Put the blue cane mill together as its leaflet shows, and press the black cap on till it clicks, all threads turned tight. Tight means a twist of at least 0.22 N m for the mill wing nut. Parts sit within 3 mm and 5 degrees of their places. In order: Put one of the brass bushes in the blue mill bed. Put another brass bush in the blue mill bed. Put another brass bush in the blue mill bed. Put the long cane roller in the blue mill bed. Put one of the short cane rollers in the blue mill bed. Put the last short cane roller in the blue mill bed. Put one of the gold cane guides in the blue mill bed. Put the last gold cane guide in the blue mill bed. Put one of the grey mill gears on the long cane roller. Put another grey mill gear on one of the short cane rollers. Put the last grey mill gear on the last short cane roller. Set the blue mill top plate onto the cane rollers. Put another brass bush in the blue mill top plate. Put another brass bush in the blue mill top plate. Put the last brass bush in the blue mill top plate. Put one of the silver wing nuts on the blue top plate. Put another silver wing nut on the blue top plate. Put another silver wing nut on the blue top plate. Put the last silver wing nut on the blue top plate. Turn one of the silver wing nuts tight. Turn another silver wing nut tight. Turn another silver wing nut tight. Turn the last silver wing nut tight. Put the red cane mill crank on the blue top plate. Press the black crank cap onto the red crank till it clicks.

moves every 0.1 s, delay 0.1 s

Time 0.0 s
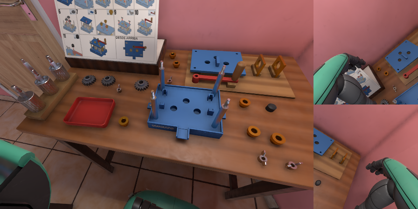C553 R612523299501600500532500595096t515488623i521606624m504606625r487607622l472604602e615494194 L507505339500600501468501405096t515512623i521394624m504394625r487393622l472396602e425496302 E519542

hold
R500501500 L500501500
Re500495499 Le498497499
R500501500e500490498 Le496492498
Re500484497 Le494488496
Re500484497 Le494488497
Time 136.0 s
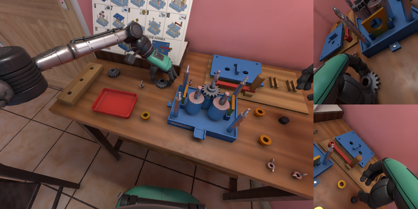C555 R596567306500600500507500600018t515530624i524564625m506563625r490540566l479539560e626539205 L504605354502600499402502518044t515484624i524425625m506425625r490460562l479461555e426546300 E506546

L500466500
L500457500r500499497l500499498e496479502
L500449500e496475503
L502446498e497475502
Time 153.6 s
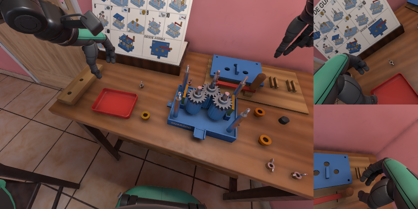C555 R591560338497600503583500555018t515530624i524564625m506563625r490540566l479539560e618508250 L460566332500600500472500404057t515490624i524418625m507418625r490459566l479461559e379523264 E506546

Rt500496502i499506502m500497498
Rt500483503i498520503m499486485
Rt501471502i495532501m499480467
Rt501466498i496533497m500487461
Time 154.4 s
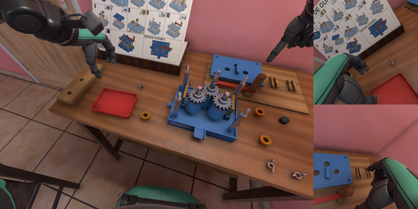C555 R591560338498600503583500555069t515490624i516603625m506544577r490540566l479539560e618508250 L460566332500600500472500404057t515490624i524418625m507418625r490459566l479461559e379523264 E506546

Rm500500499
hold
R500502501500501500500t500509502i500497501
R500510506500506500500t500514502i500492501
R499518511500511500500t500516501i500489500
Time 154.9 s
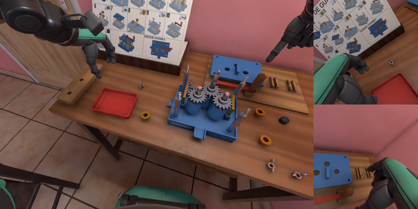C555 R591560338498600503583500555068t515490623i516601625m506544574r490540566l479539560e618508250 L460566332500600500472500404057t515490624i524418625m507418625r490459566l479461559e379523264 E506546

R498520517501515500500t500512500i500490499e485497524
R498517521501518500500t500510499i500491499e480497529
R497513523501519500500t500512500i500489500e477497530
R497513523501519501500t500513500i500487500
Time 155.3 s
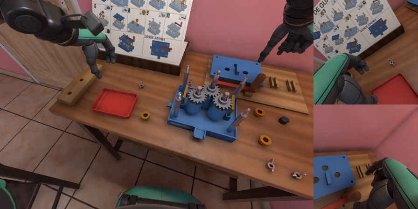C555 R591567344498600505593500538043t515507624i516588625m506544574r490540566l479539560e612508259 L460566332500600500472500404057t515490624i524418625m507418625r490459566l479461559e379523264 E506546

R497512524501519500500t500511500i500488500
R497513525501519500500t500509500i500488500
R496514525501519500500t500508500i500496500
R496515525501519500500t500502500i499495500
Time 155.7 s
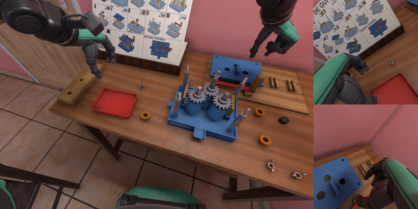C555 R590572354499600506599500511022t515521624i516572625m506544574r490540566l479539560e601510272 L460566332500600500472500404057t515490624i524418625m507418625r490459566l479461559e379523264 E506546

R497516524501518500500t500503500
R497518523501518500500t500502499i500496499m500500499l500500499
R497523521501518500500t500509498i501490498m500500497r500500498l500500498
R498526518501517499500t500501500i500498500m500499500r501500500l500499500
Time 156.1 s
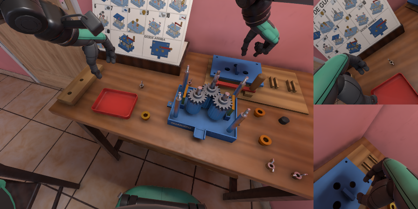C555 R588579364501600507599500485015t515526624i515567625m506544574r490540566l479539560e587517284 L460566332500600500472500404057t515490624i524418625m507418625r490459566l479461559e379523264 E506546

R499527511501512499500t501505499i501494499m500500499r500500499l500500499
R500523506501506499500t500497501i499504501m500500502r500500501l500500501
R501514502
L500499499
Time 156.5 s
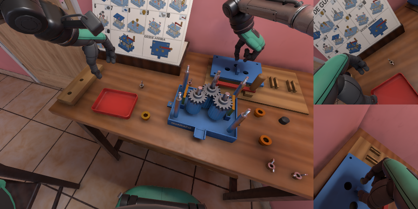C555 R588590369503600507595500468007t516530623i516562624m506543573r490540565l478539559e573528290 L460566332500600500472500404057t515490624i524418625m507418625r490459566l479461559e380523264 E506546

R500500500501500500500
R500499500
Rt500499500
R500501500
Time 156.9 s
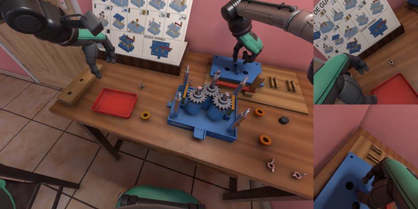C555 R588591370503600508595500468012t515528624i515566625m506543574r490540566l478539559e572529290 L460566332500600500472500404057t515490624i524418625m507418625r490459566l479461559e379523264 E506546

R500508499
R500515499500499500500
R501516499
R501513500
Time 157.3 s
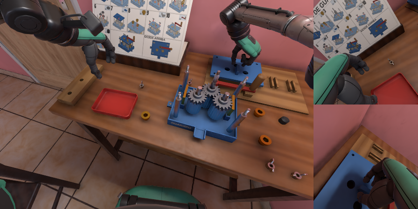C555 R588595369503600508595500468013t515527624i515566625m506543574r490540566l478539559e572530290 L460566332500600500472500404057t515490624i524418625m507418625r490459566l479461559e379523264 E506546

R500507500
hold
hold
Rt500503500i500497500
Rt500505500i500495500
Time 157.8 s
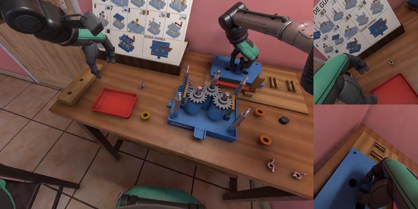C555 R588597369503600508595500468013t515527624i515566625m506543574r490540566l478539559e572532290 L460566332500600500472500404057t515490624i524418625m507418625r490459566l479461559e379523264 E506546

hold
Rt500504500i501495500
Rt500504500i501495500
Ri501495500
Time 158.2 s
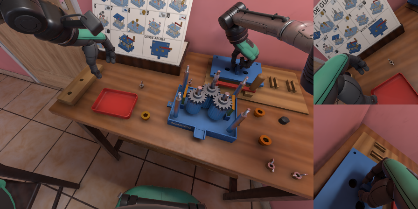C555 R588597369503600508595500468006t515531624i515562625m506543574r490540566l478539559e572532290 L460566332500600500472500404057t515490624i524418625m507418625r490459566l479461559e379523264 E506546

Rt500504500i500500499
Rt500504500i500500499
Rt500505499i501491498
Rt501516494i503479493m500500497r500500498l501500498
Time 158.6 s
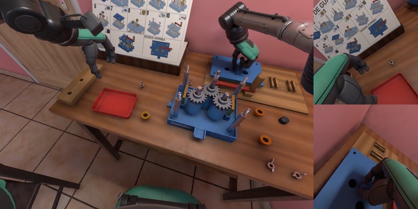C555 R588597369503600508595500469002t515535625i516560625m506543574r490540566l478539559e572532290 L460566332500600500472500404057t515490624i524418625m507418625r490459566l479461559e379523264 E506546

Rt503525488i506470486r500500497
Rt503528486i506469484m500500497r500500497l501501497
Rt503529486i506469484m500500497r500500497
Rm500500497r500500497l501500498
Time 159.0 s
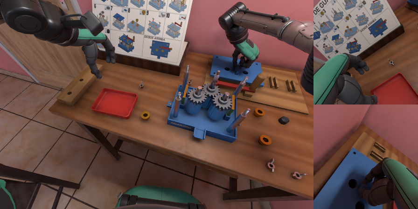C555 R588597369503600508595500468000t515536624i516557625m506544572r490540563l479539557e572532290 L460566332500600500472500404057t515490624i524418625m507418625r490459566l479461559e379523264 E506546

Rm500500497r500500497l500500498
Rm500500497r500500497l500500498
hold
R499497500m500500497r500501497l500501498
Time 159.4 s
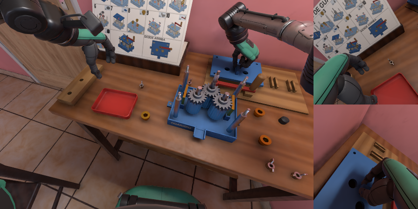C555 R588597369503600508595500468000t515537624i516557625m506544567r490540560l479540554e572532290 L460566332500600500472500404057t515490624i524418625m507418625r490459566l479461559e379523264 E506546

R499489500
R500478500m500500497l500501498e503485500
R501466500
R500459498t504529487m500501498r499501499l500501499
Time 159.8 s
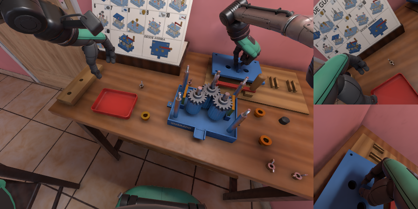C555 R588593369503600508595500468000t514537624i516557626m506544564r490541557l478541552e572530290 L460566332500600500472500404057t515490624i524418625m507418625r490459566l479461559e379523264 E506546

R498459496
R497460495
R494464492t507529487r500502499
R490466488
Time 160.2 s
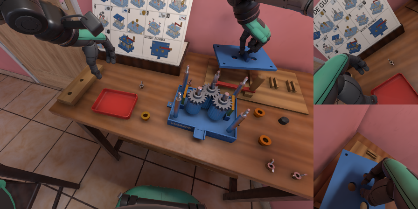C555 R587578368503600508595500468000t512536624i517556626m506545563r490542556l478542551e575522289 L460567332500600500472500404057t515490624i524418625m507418625r490459566l479461559e379523264 E506546

R486468483e513477492
R485470481e512477491
R483473479
R482475478t508529487i505471485
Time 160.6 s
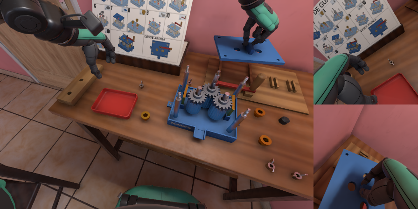C555 R582568363503600509595500468000t513536624i517556626m506545563r490543556l478542551e581513285 L460566332500600500472500404057t515490624i524418625m507418625r490459566l479461559e379523264 E506546

R481476477e509484491
R480478477499500500500e504480491
R479479476e501476490
R479481475e499475490
